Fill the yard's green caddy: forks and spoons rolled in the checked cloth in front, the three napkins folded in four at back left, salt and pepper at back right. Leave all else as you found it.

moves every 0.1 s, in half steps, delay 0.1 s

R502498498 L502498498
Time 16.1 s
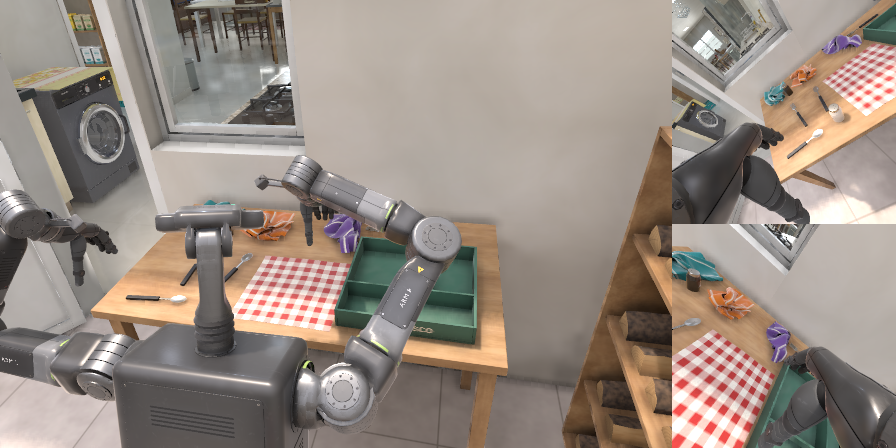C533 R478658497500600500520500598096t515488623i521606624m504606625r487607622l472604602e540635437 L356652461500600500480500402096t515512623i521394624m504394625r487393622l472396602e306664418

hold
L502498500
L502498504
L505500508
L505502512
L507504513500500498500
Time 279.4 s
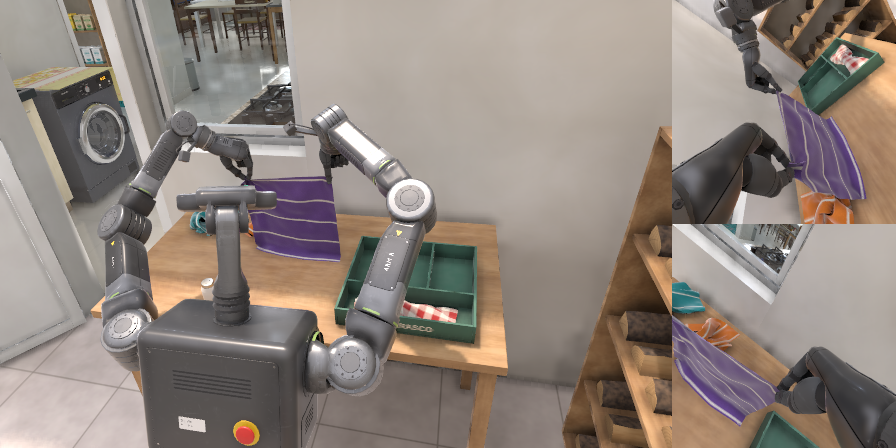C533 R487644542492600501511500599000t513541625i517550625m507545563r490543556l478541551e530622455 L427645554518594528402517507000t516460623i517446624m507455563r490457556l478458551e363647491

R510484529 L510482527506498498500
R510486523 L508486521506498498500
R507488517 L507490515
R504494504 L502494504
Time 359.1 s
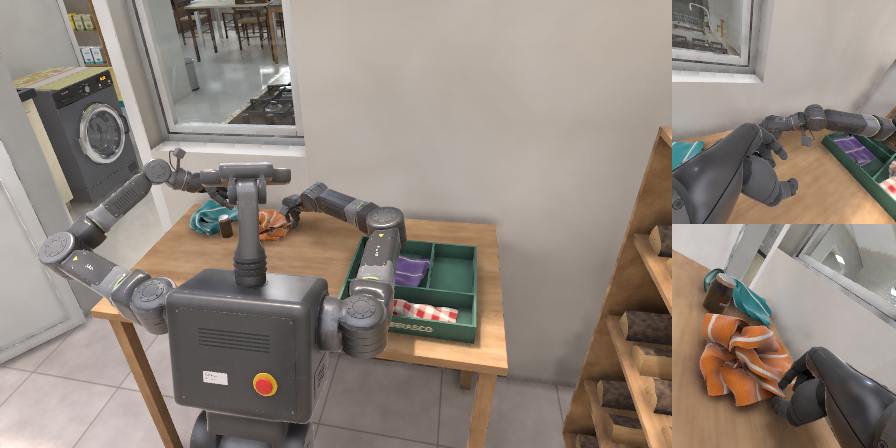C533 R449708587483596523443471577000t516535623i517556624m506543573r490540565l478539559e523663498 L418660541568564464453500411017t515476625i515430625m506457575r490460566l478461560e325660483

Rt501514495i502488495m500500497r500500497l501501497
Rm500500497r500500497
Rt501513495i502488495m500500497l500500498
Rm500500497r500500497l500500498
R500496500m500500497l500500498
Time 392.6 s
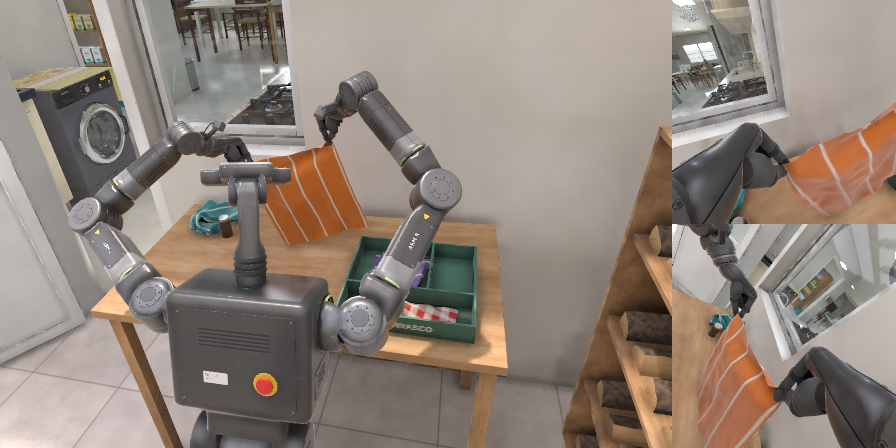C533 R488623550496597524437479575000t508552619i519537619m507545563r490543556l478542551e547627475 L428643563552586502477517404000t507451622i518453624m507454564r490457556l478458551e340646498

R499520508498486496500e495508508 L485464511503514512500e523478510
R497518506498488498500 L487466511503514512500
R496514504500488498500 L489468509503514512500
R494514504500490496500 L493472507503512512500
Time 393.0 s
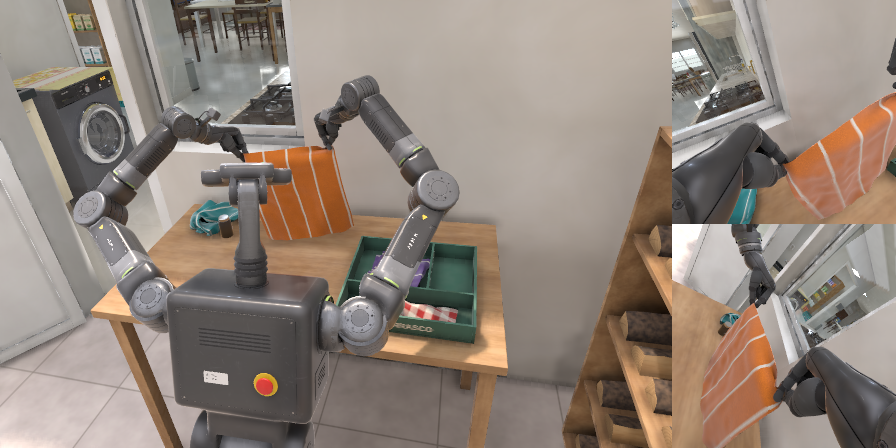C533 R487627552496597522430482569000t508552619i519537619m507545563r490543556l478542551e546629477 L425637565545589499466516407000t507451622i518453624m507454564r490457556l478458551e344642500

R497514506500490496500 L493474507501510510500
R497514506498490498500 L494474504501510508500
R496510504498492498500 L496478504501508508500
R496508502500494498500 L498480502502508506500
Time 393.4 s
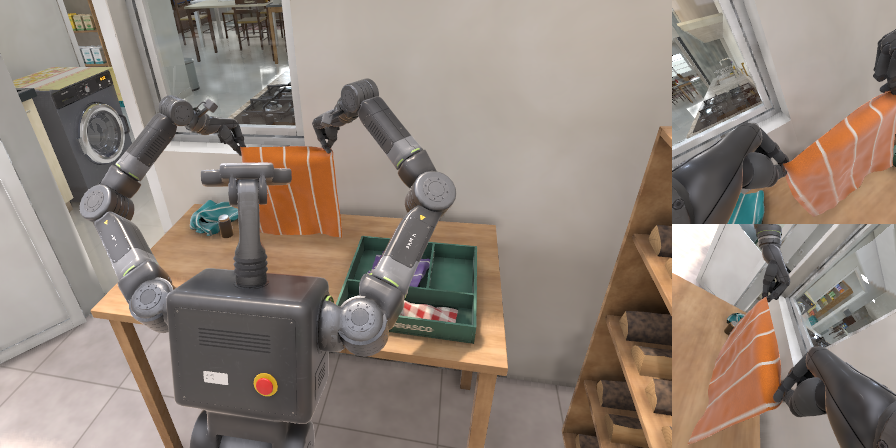C533 R486630554497598521425484564000t508552619i519537619m507545563r490543556l478542551e545631479 L423633567539592496458514410000t507451622i518453624m507454564r490457556l478458551e348639502

R496504498500496498500
R500502498
hold
hold
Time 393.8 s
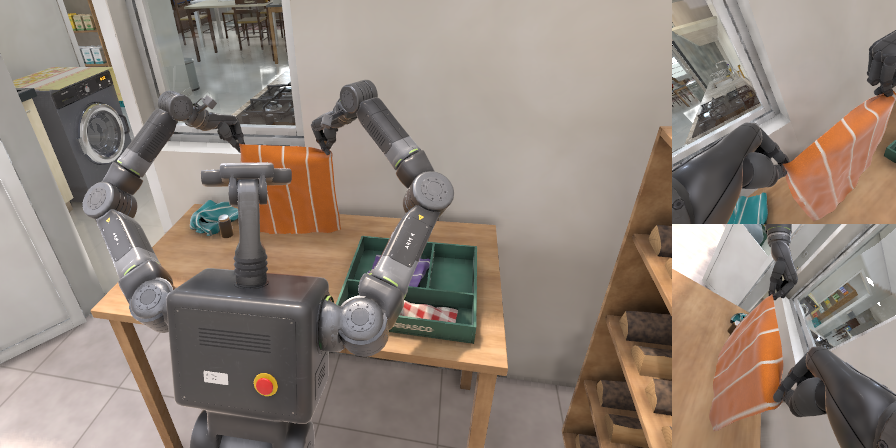C533 R485631554497598521423485562000t508552619i519537619m507545563r490543556l478542551e544631480 L423631567537593496455514412000t507451622i518453624m507454564r490457556l478458551e350637503

hold
hold
hold
hold
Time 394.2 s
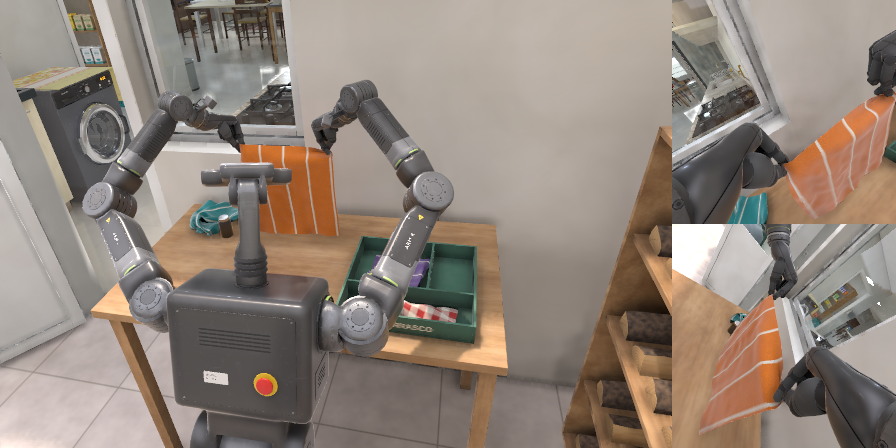C533 R486631554497598521423485562000t508552619i519537619m507545563r490543556l478542551e544631480 L423631567537593496456514412000t507451622i518453624m507454564r490457556l478458551e350637503

hold
hold
hold
hold
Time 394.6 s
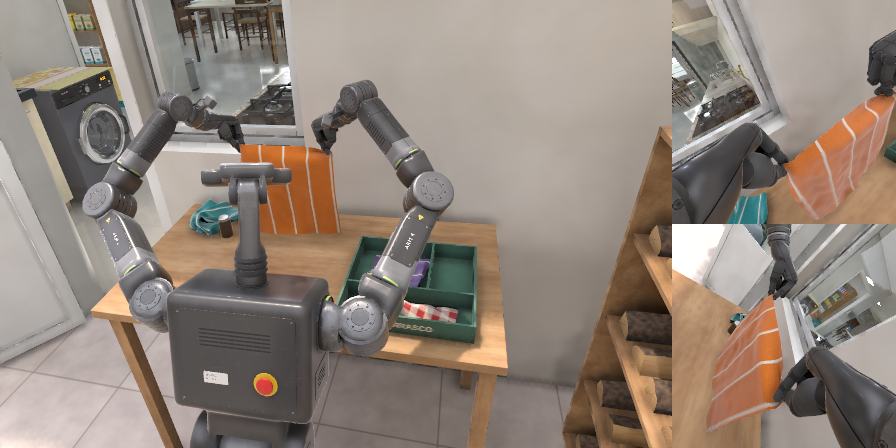C533 R486631554497598521423485562000t508552619i519537619m507545563r490543556l478542551e544631480 L423631567537593496456514412000t507451622i518453624m507454564r490457556l478458551e350637503

hold
hold
hold
hold
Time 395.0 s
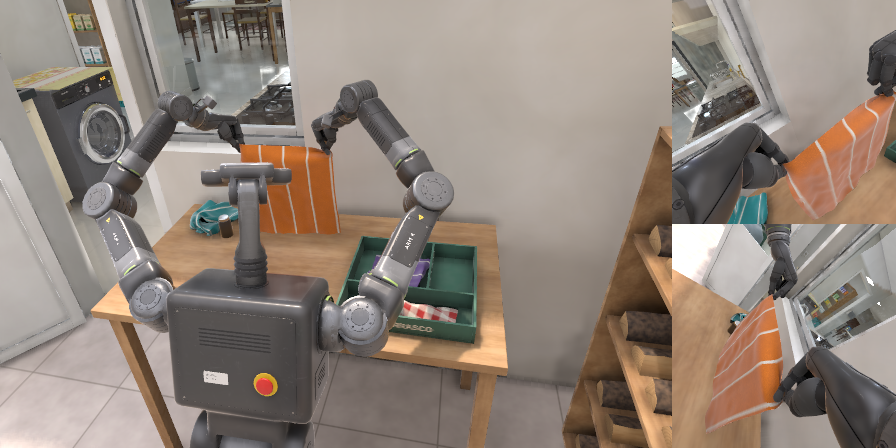C533 R486631554497598521423485562000t508552619i519537619m507545563r490543556l478542551e544631480 L423631567537593496456514412000t507451622i518453624m507454564r490457556l478458551e350637503

hold
hold
R502504498 L502502500
R502510500 L502510500
R502520500 L500520500500500502500
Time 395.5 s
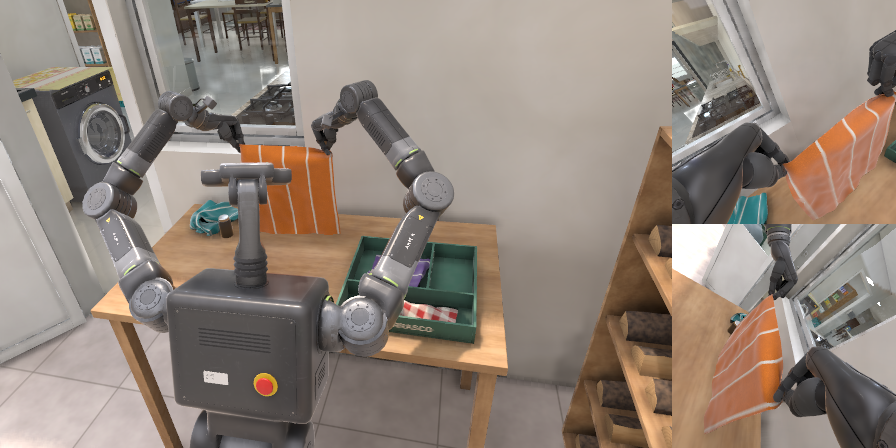C533 R486632555497598521423485562000t508552619i519537619m507545563r490543556l478542551e545632480 L423632568537593496456514412000t507451622i518453624m507454564r490457556l478458551e350638503

R502524500 L500524500
R499528494 L502528496
R499530490 L501530490
R498532480 L498530480
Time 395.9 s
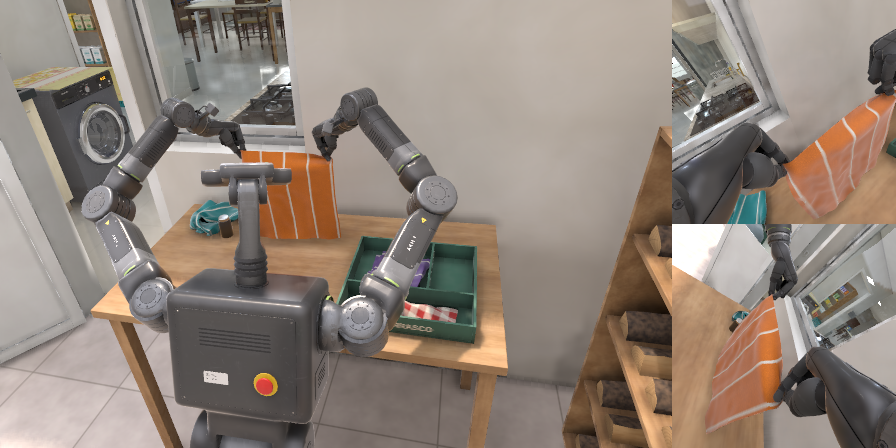C533 R485637555497598521423485562000t508552619i519537619m507545563r490543556l478542551e546634480 L423637568536593496455514412000t507451622i518453624m507454564r490457556l478458551e349640503

R496530472 L495528470e473514484
R493526460 L493524460
R492522454e529510482 L492522453
R492516449e530504477 L490516449
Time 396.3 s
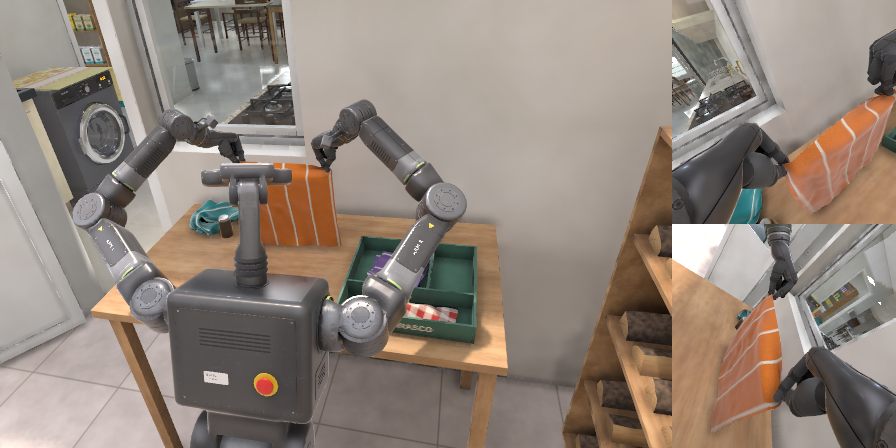C533 R484643548497598521424485563000t508552619i519537619m507545563r490543556l478542551e553638477 L422644561536593496456514411000t507451622i518453624m507454564r490457556l478458551e342644499

R491514447 L489514447
R489514443 L489512445
R489514443 L491514445
R489524447496498500500 L491522447498504502500
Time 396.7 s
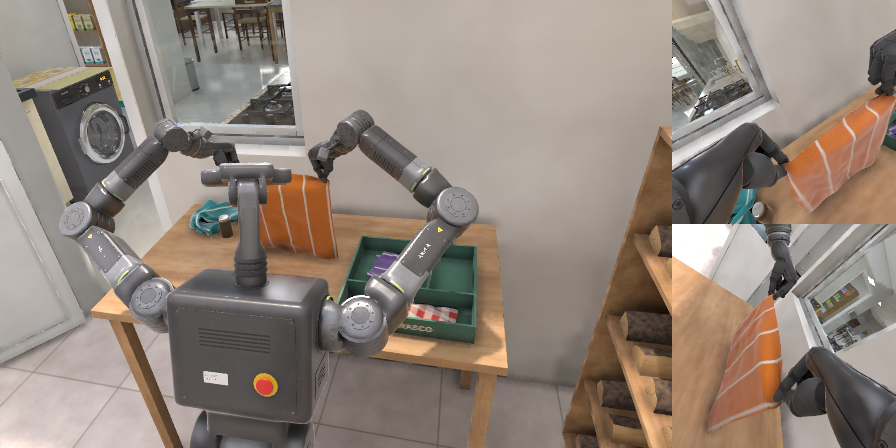C533 R482647538497598521424484563000t508552619i519537619m507545563r490543556l478542551e558639473 L419647551536593497456514411000t507451622i518453624m507454564r490457556l478458551e335647493

R492536451494498501500 L492534451496506504500
R492544454490498499500 L492542453497508506500
R492544454490498499500 L492544454497506506500
R492542454490498499500 L492542454497506506500
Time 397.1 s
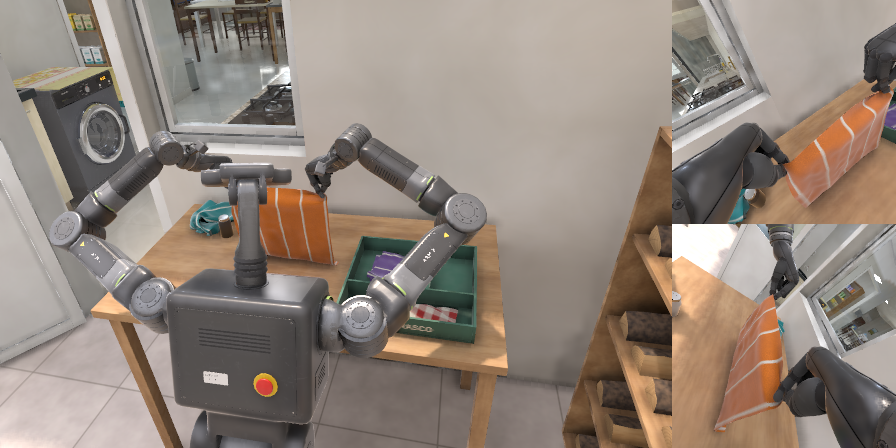C533 R480653530498599517423487562000t508552619i519537619m507545563r490543556l478542551e561641471 L418653543534594494452511413000t507451622i518453624m507454564r490457556l478458551e332650490

R492542454492498499500e515512489 L492542454497508506500
R492540456492496499500e515512489 L492540456497508506500
R492540458492498499500e511510491 L492540456497508506500
R491538461492498499500 L494536458497506506500
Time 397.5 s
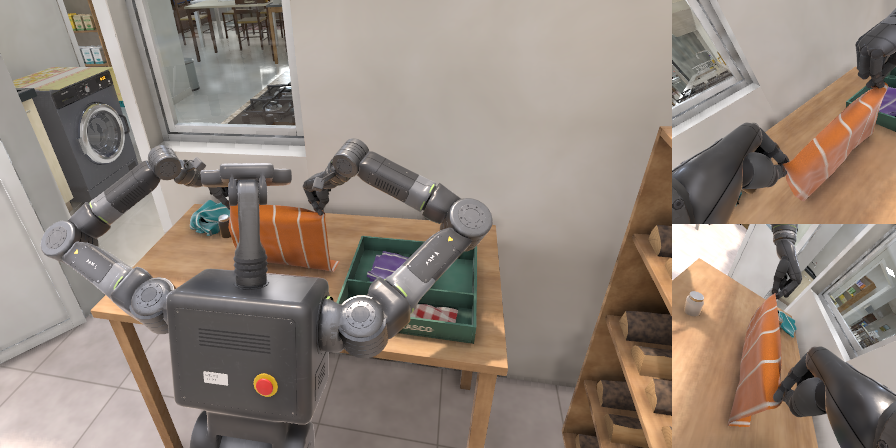C533 R478663520498599511422492562000t508552619i519537619m507545563r490543556l478542551e564644469 L416663534529595490448507415000t507451622i518453624m507454564r490457556l478458551e327654484

R493538462492498499500 L495536460499506506500
R493536462 L493534462498506504500
R495532464494498501500 L495532464498506504500
R493530466494498499500 L495528466496504504500
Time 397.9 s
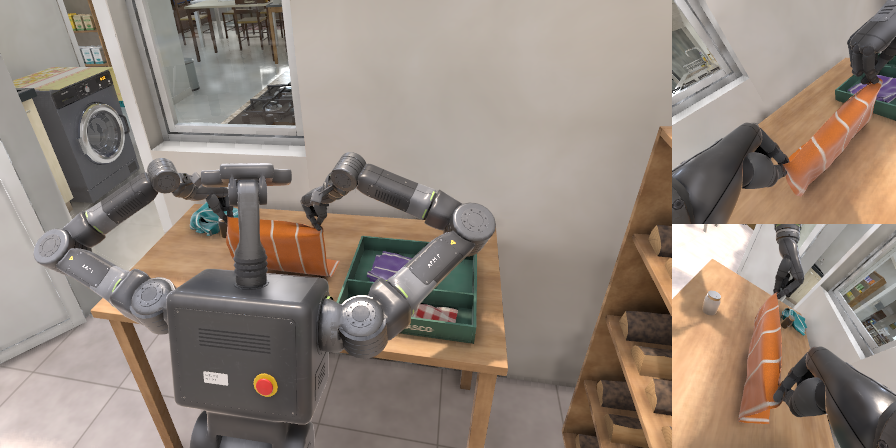C533 R477669514499600507421495561000t508552619i519537619m507545563r490543556l478542551e566646468 L415669527526596488445505417000t507451622i518453624m507454564r490457556l478458551e324657481

R495528470494498499500 L495528468498504504500
R496526472494498499500 L496526472498504504500
R496524474 L496524474498504504500
R496520476496500500500 L498518478498504504500
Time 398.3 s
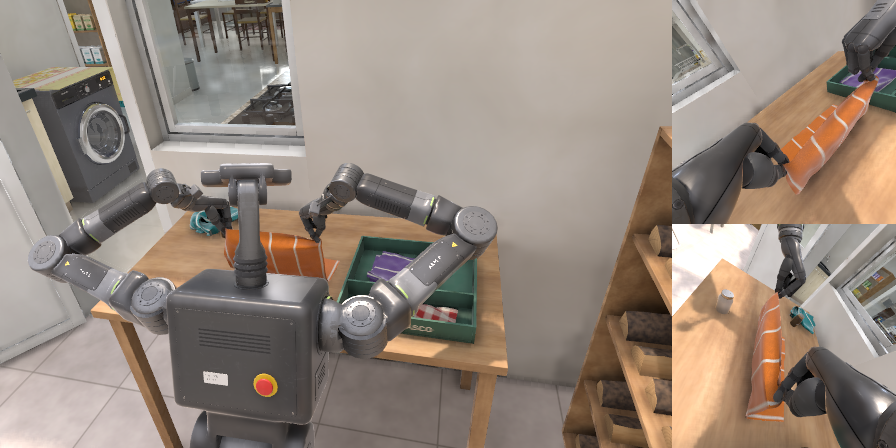C533 R476675509500600503420498560000t508552619i519537619m507545563r490543556l478542551e567648467 L414675522523596486442502418000t507451622i518453624m507454564r490457556l478458551e322659478

R498516478496500500500 L498516480498504504500
R498514482 L498514482
R499512486498498500500 L497512484498502502500
R499506490
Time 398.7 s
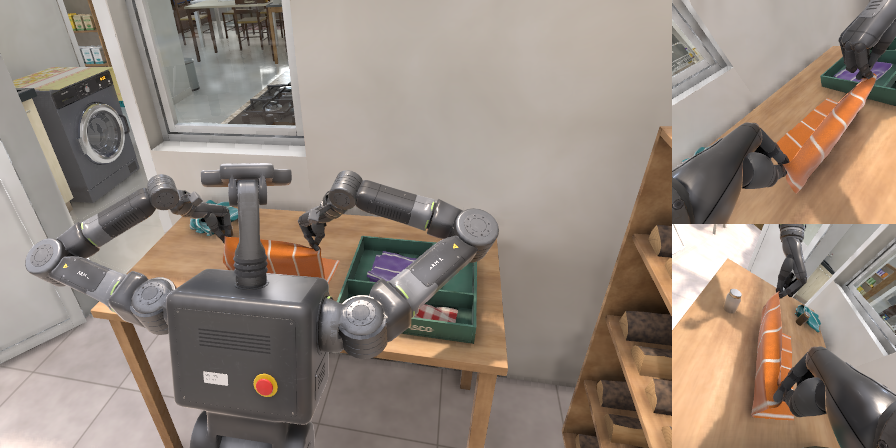C533 R475679505500600501420499560000t508552619i519537619m507545563r490543556l478542551e568650467 L413679518521597485441500420000t507451622i518453624m507454564r490457556l478458551e321660475

R499502494 L499500494
hold
L502498498
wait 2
R504496504498500500500 L502498506e502492506
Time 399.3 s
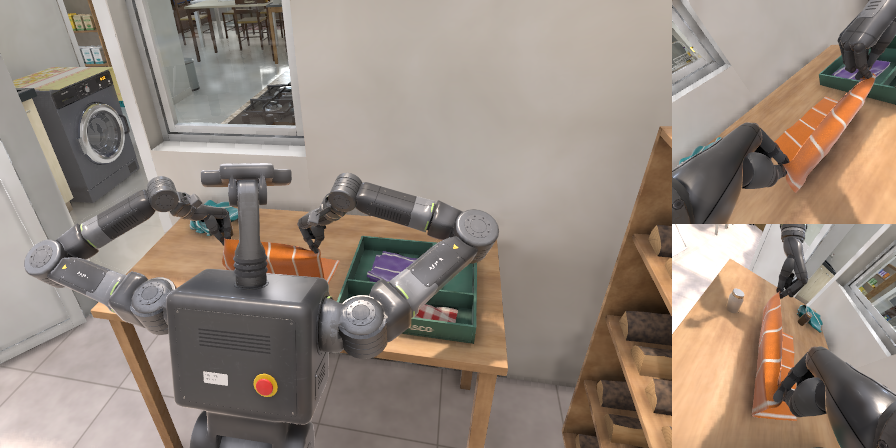C533 R475680504500600501420499560000t508552619i519537619m507545563r490543556l478542551e568650467 L413679517521597484440500420000t507451622i518453624m507454564r490457556l478458551e320660475

R507496511498502500500 L505498512500502502500e507488511
R509498517498502500500 L508498519498502504500
R510502521496502500500 L508498523
R512504525 L510500529498500504500
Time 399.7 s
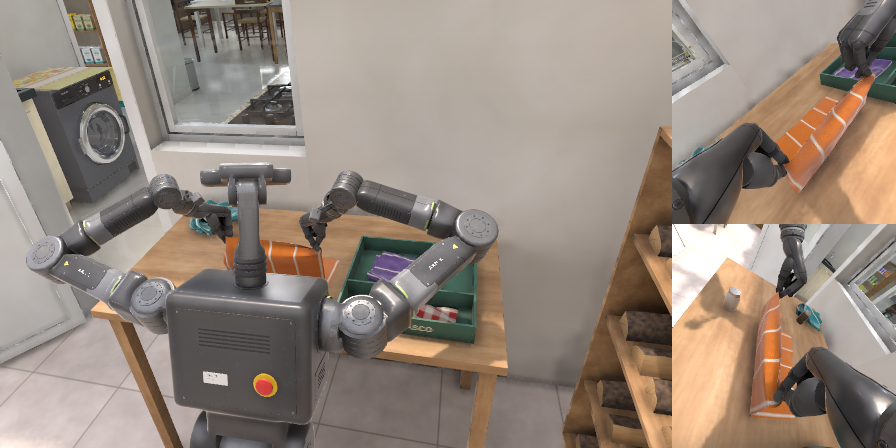C533 R476679507499600499420500560000t509552619i519537619m507545563r490543556l478542551e567650467 L413679520519597483440498420000t507451622i518453624m507454564r490457556l478458551e321659477

R512506527496502500500 L511502533498500504500
R514508529496502500500e496502504 L513504535497502506500
R515510531494502501500 L513506537497502506500
R517512531496502500500 L513510539497502506500
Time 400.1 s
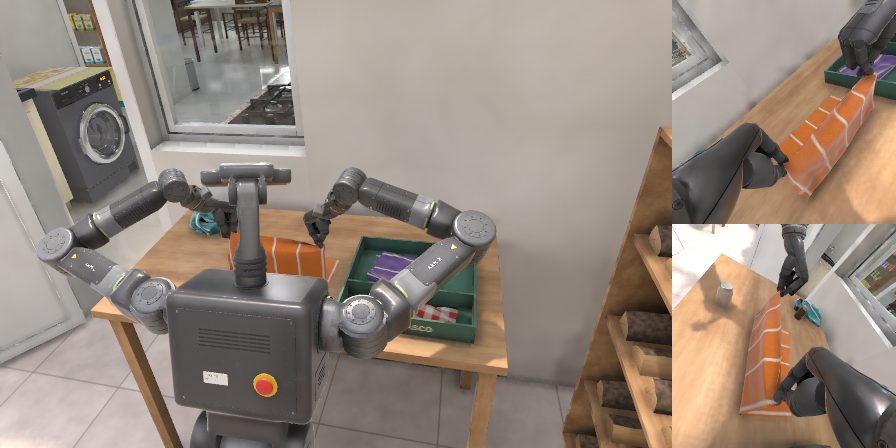C533 R478681513499600496421502561000t509552619i519537619m507545563r490543556l478542551e567652468 L415680527516597481439495421000t507451622i518453624m507454564r490457556l478458551e325657483

R517516531496502500500 L513514541499502506500
R517520533496502500500 L513518541499502506500
R515524533494504502500 L513520539497502506500
R515526531494504502500 L513524539497502506500
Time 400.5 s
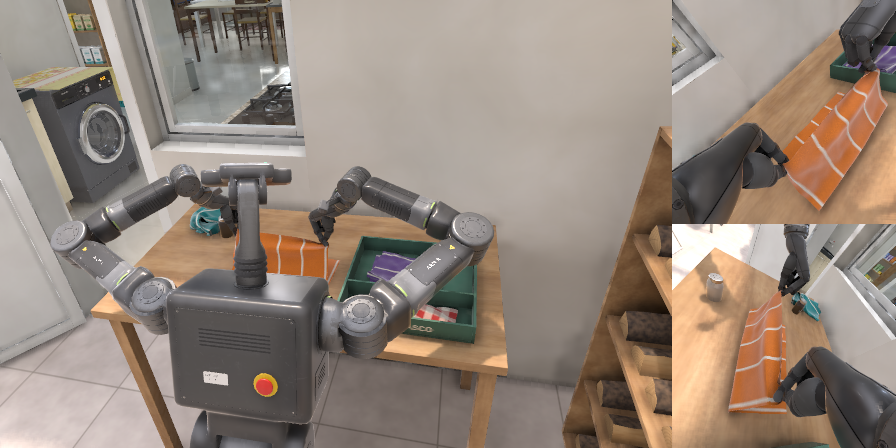C533 R481685519499600492422504562000t509552619i519537619m507545563r490543556l478542551e566654469 L418684535512597479439490422000t507451622i518453624m507454564r490457556l478458551e330657489

R514528529494502501500 L513526539497502506500e527494530
R514530527494502501500 L513530535497502508500
R512532525494502501500 L511530533
R512534523494504501500 L510534529499502506500
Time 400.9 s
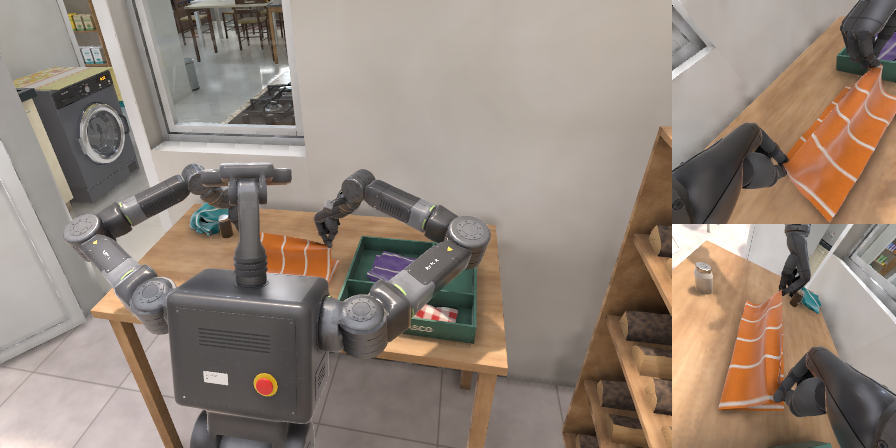C533 R483691525498599488423506563000t509552619i519537619m507545563r490543556l478542551e566657471 L420689543507597475438485423000t507451622i518453624m507454564r490457556l478458551e335656495

R510534521496502500500 L510536527497502506500
R509534517496502500500 L510536523497502506500
R507534513496502502500 L508536519497502506500
R507532511494502502500 L505534516499500506500
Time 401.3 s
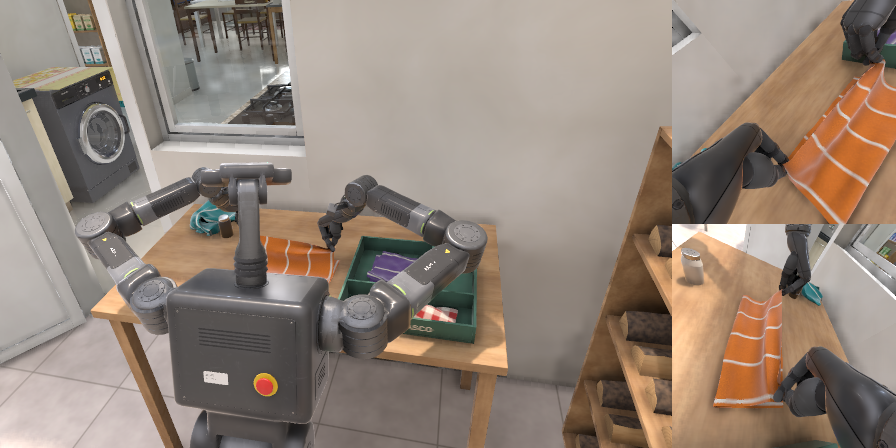C533 R485698530497599484424508564000t509552619i519537619m507545563r490543556l478542551e565662473 L422698548503596473438480424000t507451622i518453624m507454564r490457556l478458551e340658501

R505530508496502500500 L505532512499500506500
R504526506496502500500e496508504 L505530508498502504500
R502524504 L502526506498502504500
R502520504498502500500 L500522504
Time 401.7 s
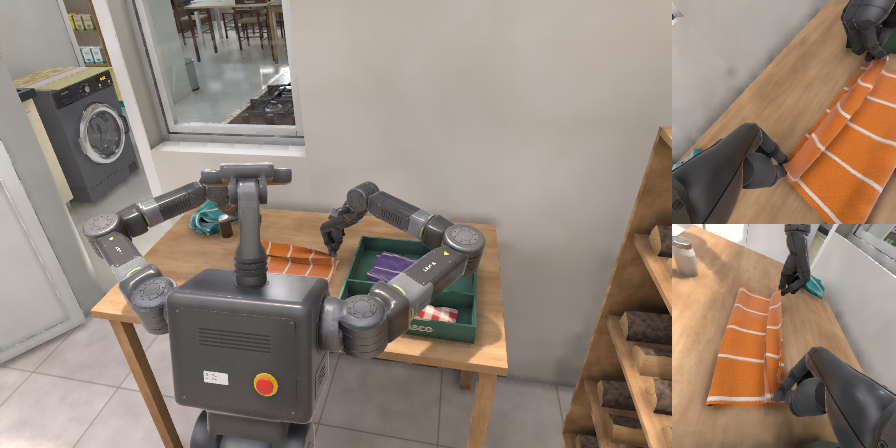C533 R486704531496598481425509565000t509552619i519537619m507545563r490543556l478542551e564664473 L422703550500596471438477425000t507451622i518453624m507454564r490457556l478458551e342659503

R502516500498502500500 L502518502498500502500
R502508500
hold
hold
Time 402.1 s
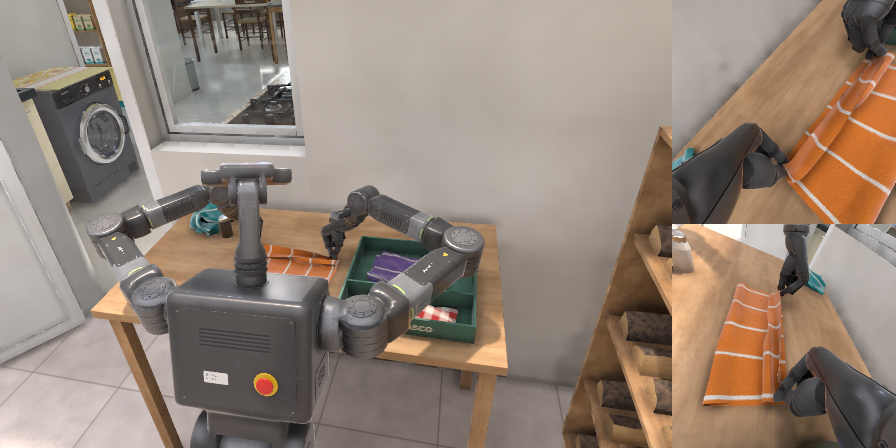C533 R486707532496598480425510566000t509552619i519537619m507545563r490543556l478542551e564665474 L423707551499595470438476425000t507451622i518453624m507454564r490457556l478458551e343661504

hold
R499490494 L499490494502500500500
R499480492502498500500 L497480492502500498500
R499468488504498500500 L497470488504500498500
R497462486504498500500 L495464486504500496500
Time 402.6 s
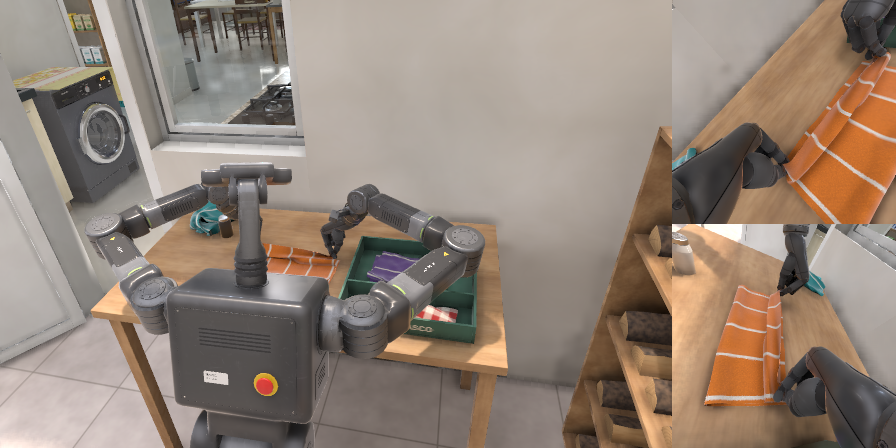C533 R486704531496598481425509565000t509552619i519537619m507545563r490543556l478542551e564664473 L422704550500596471438477425000t507451622i518453624m507454564r490457556l478458551e342660503

R495458482504498500500 L495460482504498496500
R494454480506498499500 L492456479503498494500e483488483
R494450474506498499500 L492454475503498494500e482484481
R494448472506498498500 L490452473503498494500
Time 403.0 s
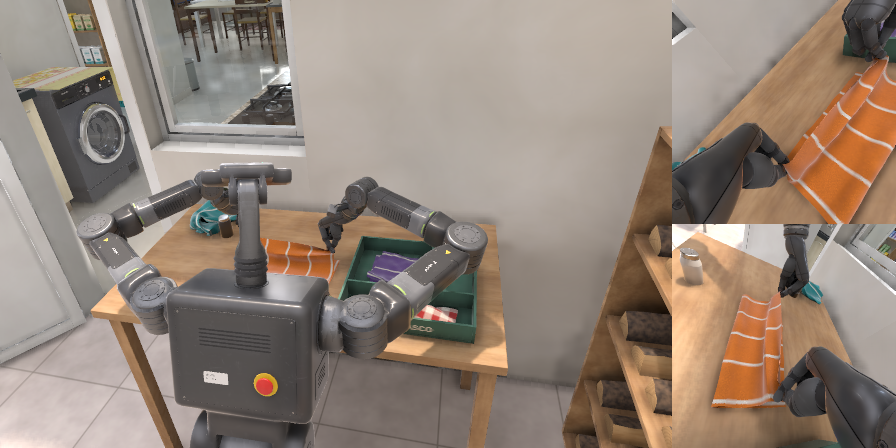C533 R485696527496599485424507565000t509552619i519537619m507545563r490543556l478542551e565661472 L421696547504596474438482424000t507451622i518453624m507454564r490457556l478458551e338658499

R491444467506496498500 L491450469503498494500
R489446465508496499500e501468492 L489450465505498492500
R489448461508496499500 L489450463505498492500
R487450459508498499500 L487452459505498492500
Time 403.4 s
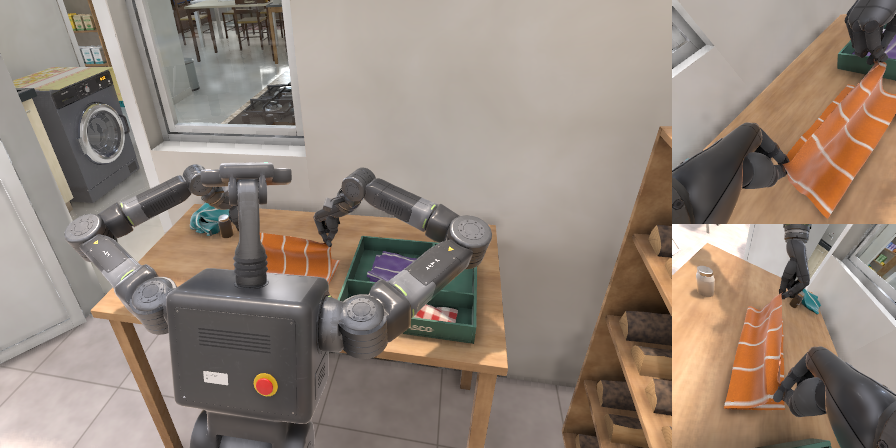C533 R483687522498599489423505564000t509552619i519537619m507545563r490543556l478542551e566657471 L420688541508597477439487422000t507451622i518453624m507454564r490457556l478458551e335656496

R486452455506496499500 L486456457503498494500
R486456453506496499500 L486460455503498494500
R486464451506496498500 L486464453503498494500
R484470449508498497500 L486468453505498492500
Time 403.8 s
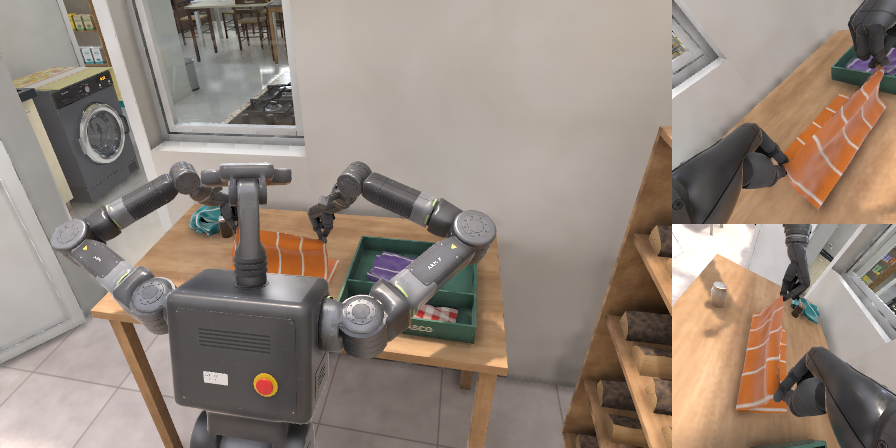C533 R480678514499600493422503562000t509552619i519537619m507545563r490543556l478542551e567652468 L417681534513597480439492421000t507451622i518453624m507454564r490457556l478458551e330656490

R484482447506498499500 L486476453
R484492449506498499500 L486486453503500494500
R486506457504496500500 L488496457503500494500
R489512463504498500500e505496492 L489504463
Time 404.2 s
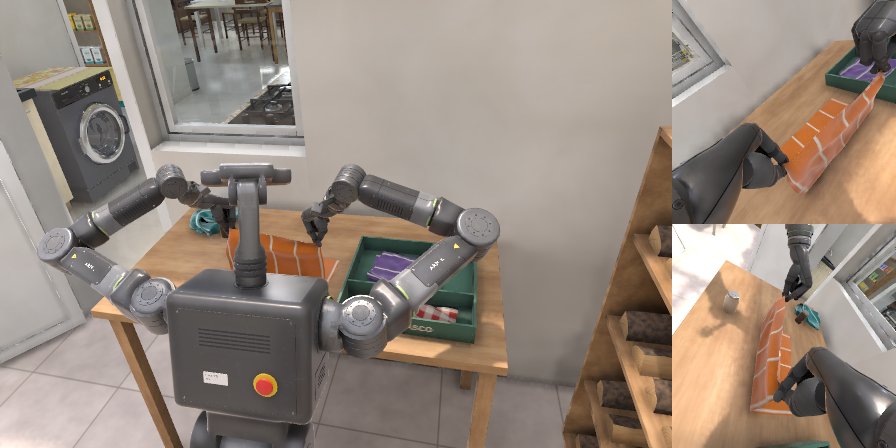C533 R477676504500600498421501561000t509552619i519537619m507545563r490543556l478542551e568648466 L414677524519597483440498420000t507451622i518453624m507454564r490457556l478458551e324658481

R491516471504498500500e505498492 L491510471502498496500
R494516478 L494512478
R499516492 L499512490
R504518504498500500500 L502516502498502502500
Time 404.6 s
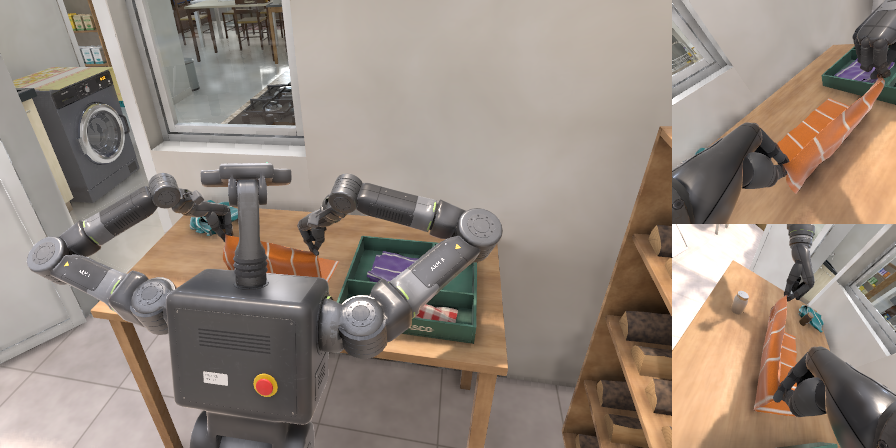C533 R475679500500600500420500560000t509552619i519536618m507545563r490543556l478542551e569649465 L413679520521597484440500420000t507451622i518453624m507454564r490457556l478458551e321660477

R507520513496502500500 L505518514498502504500
R507522517496502500500 L508520519498502504500
R508524521494502502500 L510524521496502504500e512494521
R510526525494502502500 L510528523497502506500
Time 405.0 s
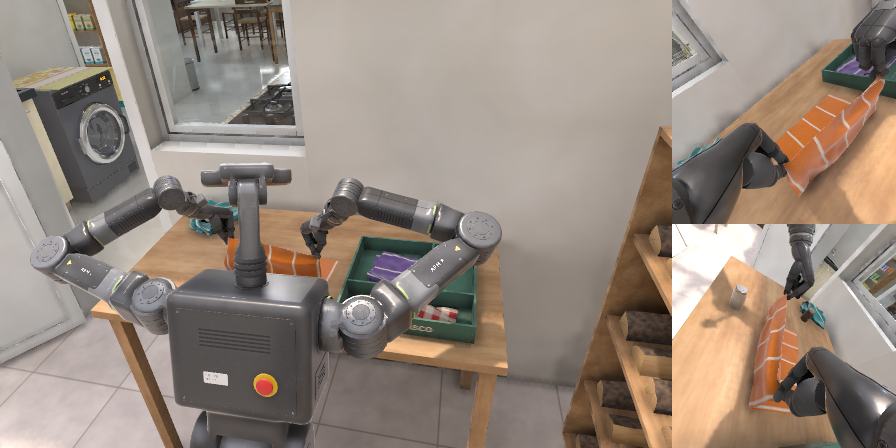C533 R476684503500600497421501561000t509552619i519536618m507545563r490543556l478542551e569652466 L414684523518597482439497421000t507451622i518453624m507454564r490457556l478458551e323660479

R512530527494502501500 L510528527497502506500
R513532531496502500500 L513532531497502508500
R513534531494502501500 L513532533497502508500
R513534535494504502500 L513534533497502508500
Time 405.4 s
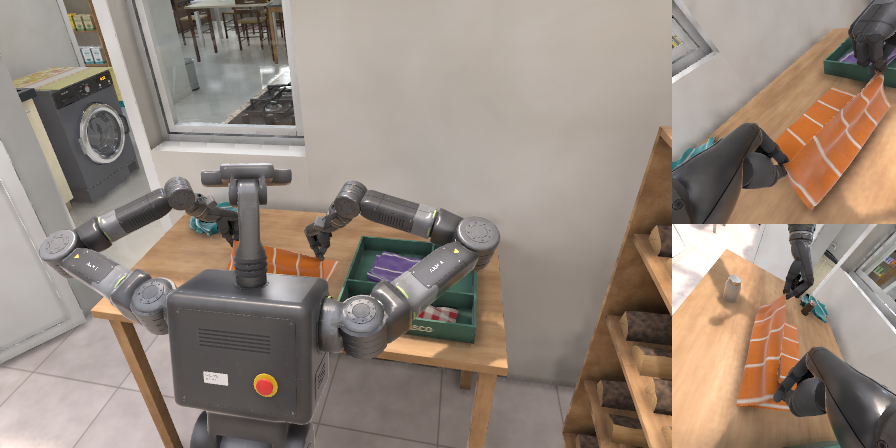C533 R478689509499600494421503562000t509552619i519536618m507545563r490543556l478542551e569655466 L416689528514597479439492422000t507451622i518453624m507454564r490457556l478458551e325659483

R515534535494504501500 L513532535497502508500
R515532537494504501500 L513532537497502508500
R515530537494504501500e495512508 L513530537497502508500
R513530537492504503500 L513532537495500506500
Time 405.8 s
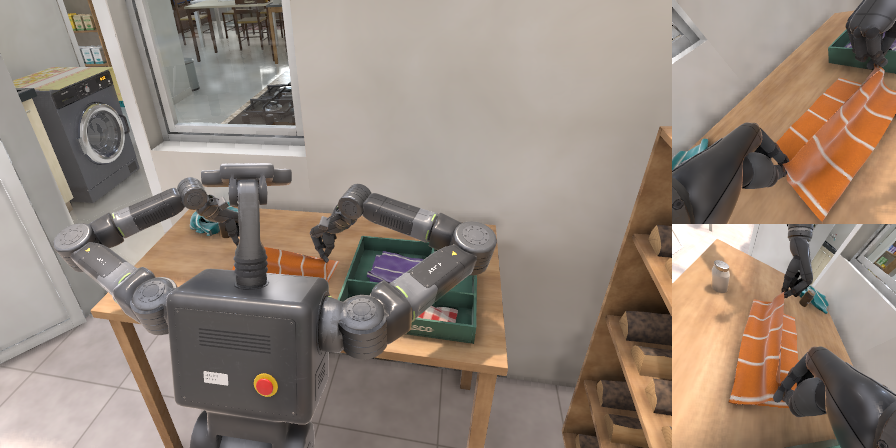C533 R481696516498599489423506563000t509552619i519537619m507545563r490543556l478542551e568659468 L418696536508597477438486423000t507451622i518453624m507454564r490457556l478458551e330660490

R513528537494502502500 L515528537497502506500
R513528537494502502500 L515526537497502506500
R515524537494502501500 L513522535497502508500
R513522533494504501500 L511520533
